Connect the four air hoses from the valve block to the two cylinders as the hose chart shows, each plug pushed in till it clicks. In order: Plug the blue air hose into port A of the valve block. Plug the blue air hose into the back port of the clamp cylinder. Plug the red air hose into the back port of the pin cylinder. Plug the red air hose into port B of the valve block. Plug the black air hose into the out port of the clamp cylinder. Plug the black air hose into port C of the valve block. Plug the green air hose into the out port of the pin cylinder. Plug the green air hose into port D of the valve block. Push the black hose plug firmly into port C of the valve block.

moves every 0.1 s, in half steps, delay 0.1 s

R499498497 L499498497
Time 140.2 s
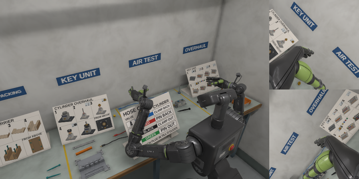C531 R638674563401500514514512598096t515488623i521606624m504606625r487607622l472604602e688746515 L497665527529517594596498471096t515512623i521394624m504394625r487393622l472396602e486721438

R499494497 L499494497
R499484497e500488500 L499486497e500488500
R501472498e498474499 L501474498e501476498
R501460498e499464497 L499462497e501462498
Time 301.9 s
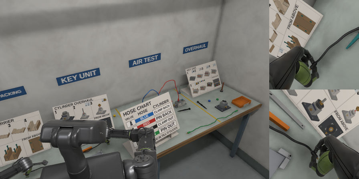C531 R433752483507600503457500590001t518535606i518558607m506545562r490541556l478542551e510684428 L312751423477597489544500410001t518464606i521443607m507455562r490457555l478458550e316671336

R452456474478506548500i502491495 L478458524522508452500t503482490i501518487m500500501r500500501
R452458472479508546500t500508496r500501500 L488456527521506454500t504480488i503519485
R451458468481508544500 L498458528519506456500
R449456466481508546500m500500501 L506458530519506456500t503482490i504517488
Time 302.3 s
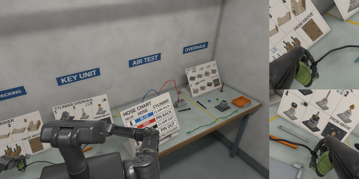C531 R423744477476597490461500592001t518535606i519558608m506545562r490543555l478542550e513686427 L309744428508600502539499408001t518464606i519443607m507455562r490457556l478458551e315667333

R447456466483508545500 L512456531519508454500t502485491i504516489m500500499r500500499l501500499e505520508
R441454464483508545500 L523454534518508452500t501489494i503512492m500499498r500499498l500500499
R429450461484508547500e483530487 L535454533516510453500t500493496i502509494m500500499
R423450462484508547500e473536484 L547450534516508453500r500500499
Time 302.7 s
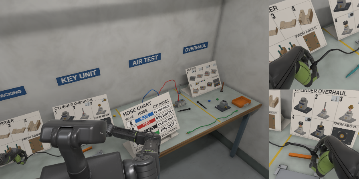C531 R407733469442579480467500594001t517535606i519558608m506545563r490543555l478542550e513692423 L313733436544588515533500406001t519464606i518443607m507454561r490456555l478458550e316671336

R421450464486508547500e462542479 L559452532516508453500r500500501
R430452471487510543500 L573456530515506457500
R442454478489514539500 L583456530511504461500
R484446495494524525500 L589446529506502475500
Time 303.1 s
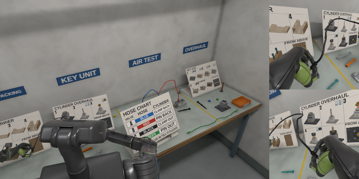C531 R390722463418553478474500596001t518535606i519558608m506545563r490543555l478542550e505702417 L327723444571567521528500404001t518465606i519443607m507455562r490456555l477458550e318676339

R529434514499536508500t501509495i502490493 L587436533
R558422530500542502500t501508496i501491494 L587432535500502498500
R565420535502538500500t501510495i501489493 L589432537500504500500
R563420541502532498500t502513494i502487492e509488511 L585436536e501482538
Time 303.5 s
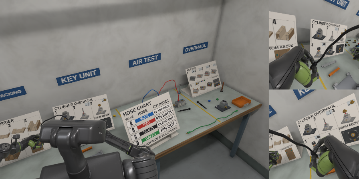C531 R394710466412547496495501600001t517535605i519558607m506545563r490543555l478542550e504709412 L343712450576561521527500404001t518465606i519443607m507455562r490456556l477458550e317674342

R564422543500528498500t502515492i503485490 L579440536502502500500e503482540
R564422545500522498500t503517490i504483488 L577442536
R566422547500516498500t502519489i504482487 L577444534500502500500
R568422549500512498500t502519489 L575446532500502500500
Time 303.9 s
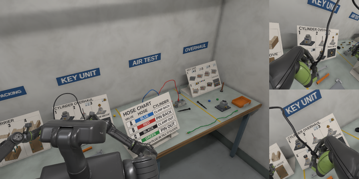C531 R409691478413548515518500598001t518536605i519558607m506545563r490543555l478542550e508703416 L362698460577561520525500403001t518465606i519443607m507455562r490456556l477458550e318670352

R568424549500510500500t502514492i503486490m500500499 L573448532500502500500
R564430547t501510495i502489493m500501498r500501499l500500499 L566452529500502500500
R558440546500502498500t501507497i502491495m500500499e530452526 L558456526502502500500
R547454536l500500501 L544468521
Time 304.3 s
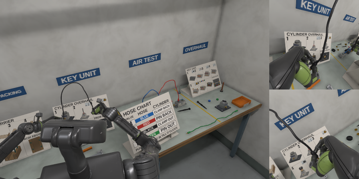C531 R422676489415548520523501597001t518536606i518558607m506546561r490543555l478542550e514694422 L376687467577561518523500403001t518465606i519443607m507455562r490456556l477458550e322668363

R534466523r499500500l500500501 L531478514
R519480511 L516486505
hold
hold
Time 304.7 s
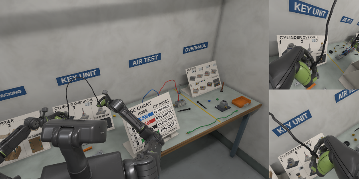C531 R428671493415549520524500597001t518535606i520558607m506545562r489544555l478542550e517690423 L382684470577561518523500403001t518465606i519443607m507455562r490456556l477458550e323667366

L502498498
hold
hold
hold
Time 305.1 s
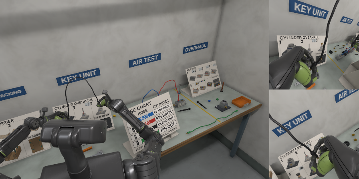C531 R428671493415549521524500597001t518535606i520558607m506545562r489544555l478542550e517690423 L382684470577561519523500403001t518465606i519443607m507455562r490456556l477458550e323667366

L504498498
hold
hold
hold
B501498500
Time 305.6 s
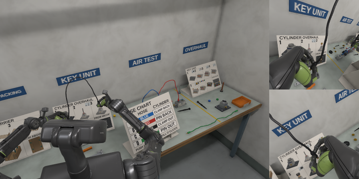C531 R428671493415549521524500597001t518535606i520557607m506545562r489544555l478542550e517690423 L382684470577561519523500403001t518465606i519443607m507455562r490456556l477458550e323667366

B503493500
B507484500
B511475499
L510498503498502502500 B515467499
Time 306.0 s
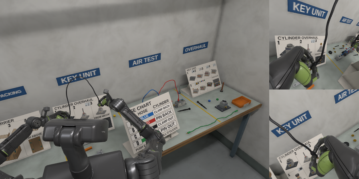C531 R433670497415549521524500597001t518535606i520557607m506545562r489544555l478542550e522690427 L386684473578560519523501403001t518465606i519443607m507455562r490456556l477458550e329667370

L510498503 B518459499
B521452499
B523447499
B525443499
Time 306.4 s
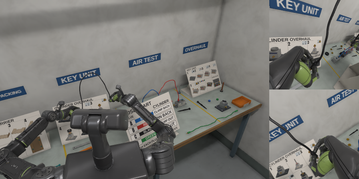C531 R449671508415549521524500597001t518535606i520557607m506545562r489544555l478542550e535690436 L403684485577561517522500402001t518465606i519443607m507455562r490456556l477458550e341667380

B526439499
Lt499492497m500500501r500501500l501501501 B527437499
B528436499
B528437498
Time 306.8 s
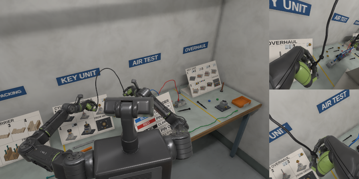C531 R473671525415549521524500597001t518535606i520557607m506545562r489544555l478542550e558690452 L426684501577561517521500402002t518465606i519443607m507455562r490457556l478458550e364667396

B527438498
B525441499
B524446499
B521452499
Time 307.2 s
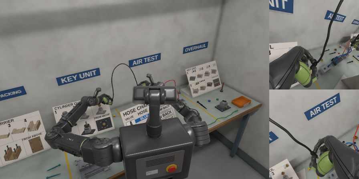C531 R497671542415548521525501597001t518535606i520557607m506545562r489544555l478542550e582690469 L450684519577561517521500402002t517465606i519443607m507455562r490457556l478459551e387667414

B519458499
B515465500
B512473500
B508482499
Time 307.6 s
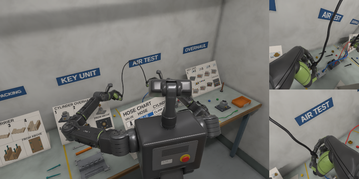C531 R514671554415548521525501597001t518535606i520557607m506545562r489544555l478542550e601690482 L467684530577561516521500402002t517465606i519443607m507455562r490457556l478459551e406667427

B504491499
hold
hold
hold
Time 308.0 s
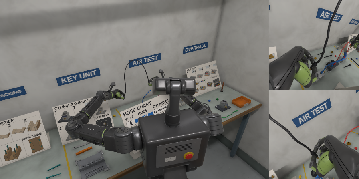C531 R515670554415549522525500597001t518535606i520557607m506545562r489544555l478542550e603690483 L469684531577561516521500402002t517465606i519443607m507455562r490457556l478459551e408667429

hold
hold
hold
hold
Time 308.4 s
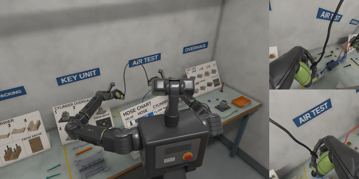C531 R515671555415549522525500597001t518535606i520557607m506545562r489544555l478542550e603690483 L469684532577561516521500402002t517465606i519443607m507455562r490457556l478459551e408667429

hold
hold
hold
Rt502508496i501491493m500500501r500500501
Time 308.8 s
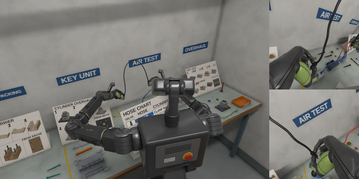C531 R515671555415549522525500597001t518535606i520558608m506545562r489544555l478542550e603690483 L469684531578561516521500402002t517465606i519443607m507455562r490457556l478459551e408667429

R510500503 L506502501
R529506509 L511512505
R550516519500498500500 L517524512502500500500
R569530528 L524536518504498502500
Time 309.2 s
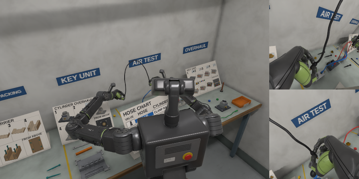C531 R519672556415549522525500597001t519535606i521557607m506545563r489544556l478542551e604690483 L469686533577561516521500402002t517465606i519443607m507455562r490457556l478459551e409667430

R579542533500498500500 L530544523
R582554535498500500500 L532550525504496502500
R580562537500502500500 L532552525504496500500
R571570534500504500500 L530554521504494500500t501491496
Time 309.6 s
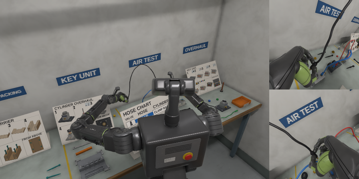C531 R535682564415549520524501597001t519535606i521557607m506545563r489544556l478542551e614692478 L476696538577561520523503403002t517465606i519443607m507455562r490457556l478459551e413672434

R563576532500506500500e524512480 L530552521504494502500
R555582533500510500500e514514483 L528550520504494502500
R549586534500512500500t501508497 L528548518504492502500
R541588532498512500500t501510496i500489493 L527548514504492500500
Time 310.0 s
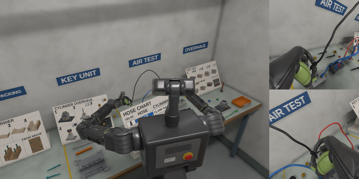C531 R550702573417549526530501595001t519535606i521557607m506545563r489544556l478542551e620696472 L482709544575561525527506404002t517465606i519443607m507455562r490457556l478459551e419680440

R535592533498512500500t501513494i500487492 L527546512504492500500i502510494
R531592533500514498500t502515492i502485490 L523544510504490502500i502509494
R527590534500516498500t502517490i503484488 L523540508504490502500
R523582532500516500500t502519489i502482487 L520534504504490500500
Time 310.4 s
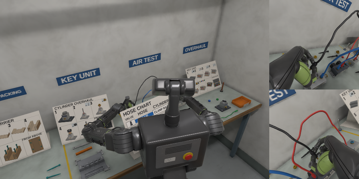C531 R557722581420550533539502592001t520535606i519557607m506545563r489544556l478542551e616701471 L487719547573561531533508406002t517465606i519443607m507455562r490457556l478459551e426689441

R517570527500514500500t502520488 L518526502504492500500
R510550519500510498500t501520488i504482487 L514518501502494500500
R505530512500508498500 L508510499502496500500e512510503
R505510506t501519489 L502504498
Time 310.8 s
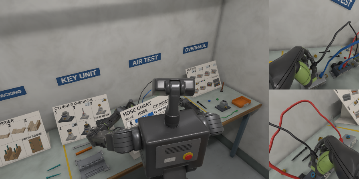C531 R560734585422550538545502589001t520536606i519557607m506545563r489544556l478542551e610703472 L490724548572560535537509408002t517465606i519443607m507455562r490457556l478459551e430695440

R500500500t500514492i503485490m500500499r500500499
R500496498t499510495i502489493l500500499 L500498496
Rt499507497i502491495
Rl501500500
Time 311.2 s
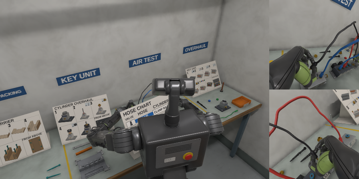C531 R560735586423550539547502588001t520535606i519557607m506545562r490543555l477542550e609703473 L490724548572560536538510408002t517465606i519443607m507455562r490457556l478459551e430695440

Rt499508496
R500496496
R499498484506500497500
R499502470513500493500
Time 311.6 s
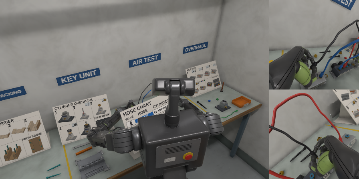C531 R560735586423550540547502588001t519535606i520558607m506545562r490543555l478542550e609703473 L490724548572560536538510408002t517465606i519443607m507455562r490457556l478459551e430695440

R500506458519502490500
R500506452523504490500t500509496i500490494m500500501
R502508456517502492500t501511494i501488492
R501512466510502497500t501514492i502486490
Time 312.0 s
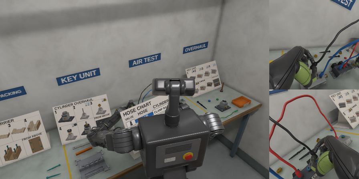C531 R561737577428550548547485587001t519535606i518557607m506545562r490543555l478542550e609714460 L490724548572560536538510408002t517465606i519443607m507455562r490457556l478459551e430695440

R500508482504500500500
R499504492t500510495i502490493m500500499
Rt500508496i502491494
hold
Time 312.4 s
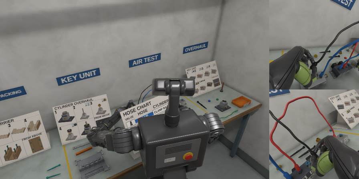C531 R561739575428549549547483587001t519535606i519557607m506545562r490543555l478542550e608716458 L490724548572560536538510408002t517465606i519443607m507455562r490457556l478459551e430695440

Ri502491494m500500501
hold
R498496496
hold
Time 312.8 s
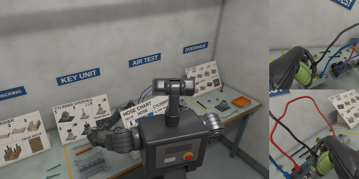C531 R561739574428549549547483587002t519535606i519557607m506545563r490543555l478542550e609716458 L490724548572560536538510408002t517465606i519443607m507455562r490457556l478459551e430695440

R498496496
hold
hold
hold
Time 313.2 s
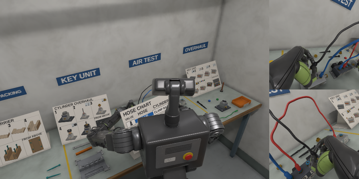C531 R561738574428549549547484587001t519535606i519557607m506545563r490543555l478542550e608716457 L490724548572560536538510408002t517465606i519443607m507455562r490457556l478459551e430695440

hold
hold
hold
R482498502500502500500
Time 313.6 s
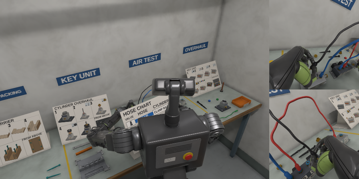C531 R561738574428549549547484587001t519535606i519557606m506545563r490543555l478542550e608716457 L490724548572560536538510408002t517465606i519443607m507455562r490457556l478459551e430695440

R462498503502504498500
R452500504502506498500t500510495
R456502506500506500500t500508496
R469506509500504500500
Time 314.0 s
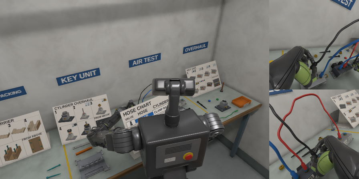C531 R553739575430549551550483585001t518535606i519557606m506545563r490543555l478542550e600719457 L490724548572560536538510408002t517465606i519443607m507455562r490457556l478459551e430695440

R483508512i501492495
R495510509
R499506506
R498504504
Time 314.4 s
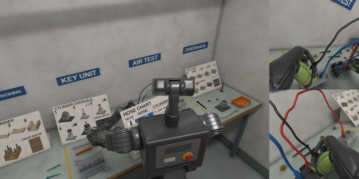C531 R550741578430549552551483585001t518535606i519557606m506545563r490543555l478542550e593719459 L490724548572560536538510408002t517465606i519443607m507455562r490457556l478459551e430695440

R498504504
R498506504
R498504502
R500504500
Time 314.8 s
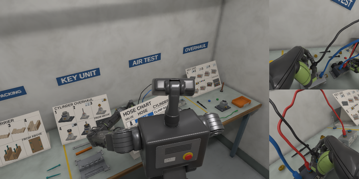C531 R549743579430549552551483585001t518535606i519557606m506545563r490543555l478542550e592718461 L490724548572560536538510408002t517465606i519443607m507455562r490457556l478459551e430695440

hold
R503504494
R507504491t500511494i502490494
R509506491t500513493i503488493
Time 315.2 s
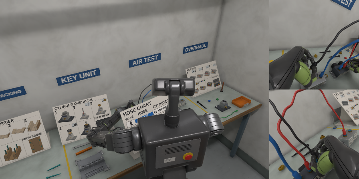C531 R550743579430549552551483584001t519535606i519557606m506545563r490543555l478542550e593718461 L490724548572560536538510408002t517465606i519443607m507455562r490457556l478459551e430695440

R507506493t500515491i503486491
R507508493t500517490i503484490
R508510495t501520488i504482488
Rt501520487i504482487
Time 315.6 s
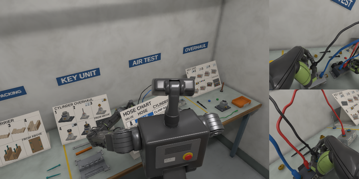C531 R550743578430549552550482585001t519535606i519557606m506545563r490543555l478542550e593718460 L490724548572560536538510408002t517465606i519443607m507455562r490457556l478459551e430695440

hold
hold
hold
hold
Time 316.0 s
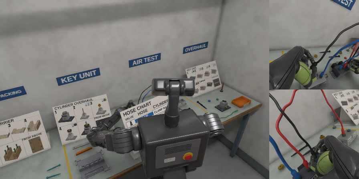C531 R550744579430549552550483585001t520535606i519557606m506545563r490543555l478542550e593718460 L490724548572560536538510408002t517465606i519443607m507455562r490457556l478459551e430695440

hold
hold
R505502493493504491500
R507502493488504481500e492502499
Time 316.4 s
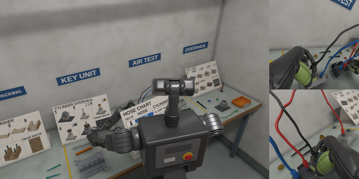C531 R550744578432552552551483584001t521535606i519557606m506545563r490543555l478542550e592718460 L490724548572560536538510408002t517465606i519443607m507455562r490457556l478459551e430695440

R507502493486504477500t498521486e494498505
R509502493488506479500e493496507
R507500493491504487500e492498503
Re496498502
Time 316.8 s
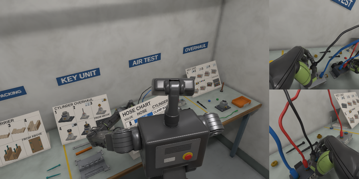C531 R551744578441564549551483584001t521535607i519557607m506545563r490543555l478542550e591718460 L490724548572560536538510408002t517465606i519443607m507455562r490457556l478459551e430695440

R508502495
hold
hold
R508504495
R507510493
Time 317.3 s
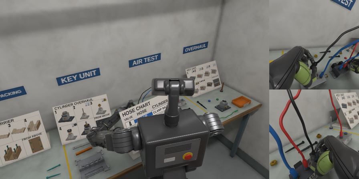C531 R551744578441564549551483584001t521535607i519558607m506545563r490543555l478542550e590718461 L490724548572560536538510408002t517465606i519443607m507455562r490457556l478459551e430695440

R507514493
R507518491
R507516491
R507518491
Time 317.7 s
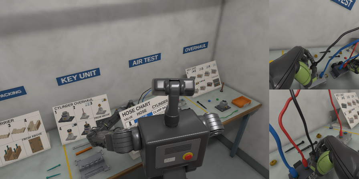C531 R551745578441564549551482584001t521535607i519558607m506545563r490543555l478542550e590718460 L490724548572560536538510408002t517465606i519443607m507455562r490457556l478459551e430695440

R507520491
hold
R505522491t496520485i504481487
hold
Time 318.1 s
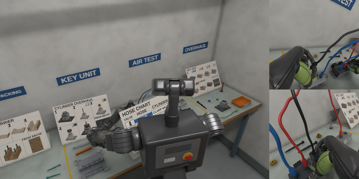C531 R551745578441564549551482584001t521535607i519558607m506545563r490543555l478542550e590718460 L490724548572560536538510408002t517465606i519443607m507455562r490457556l478459551e430695440

R507522491
hold
R507522491
hold
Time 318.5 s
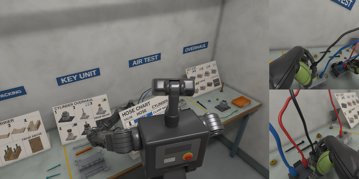C531 R551746578441564549551482584001t521535606i519558607m506545563r490543555l478542550e590718460 L490724548572560536538510408002t517465606i519443607m507455562r490457556l478459551e430695440

R507522493
hold
hold
Lt502491496i501508495
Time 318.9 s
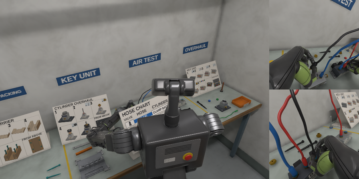C531 R551746578441564549551482584001t521535606i519558607m506545563r490543555l478542550e590718460 L490724548572560536538510408002t517465606i519443607m507455562r490457556l478459551e430695440

hold
hold
hold
hold
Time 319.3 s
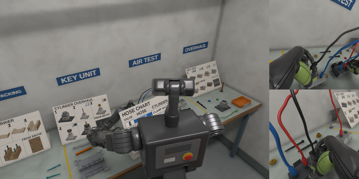C531 R551746578441564549551482584001t521535606i519558607m506545563r490543555l478542550e590718460 L490724548572560536538510408001t518465606i519443607m507455562r490457556l478459551e430695440

hold
hold
hold
hold
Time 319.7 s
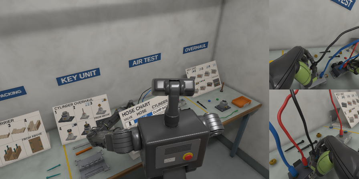C531 R551747578441564549551482584001t521535606i519558607m506545563r490543555l478542550e590718460 L490724548572560536538510408001t518465606i519443607m507455562r490457556l478459551e430695440

R507518493
R509520493
R509520493
R509522491t495520485
R509524491
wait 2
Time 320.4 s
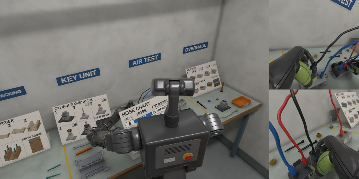C531 R551747578440563549551482584001t520535606i519558607m506545563r490543555l478542550e590718460 L490724548572560536538510408001t518465606i519443607m507455562r490457556l478459551e430695440

R509526491
hold
hold
Rt500521486i503481488
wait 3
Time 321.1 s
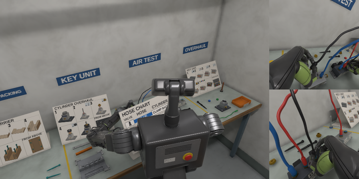C531 R551747578441563549551482584001t522536606i520558607m506545563r490543555l478542550e590718460 L490724548572560536538510408001t518465606i519443607m507455562r490457556l478459551e430695440

hold
hold
hold
R506502495498500498500t499515491i502486491
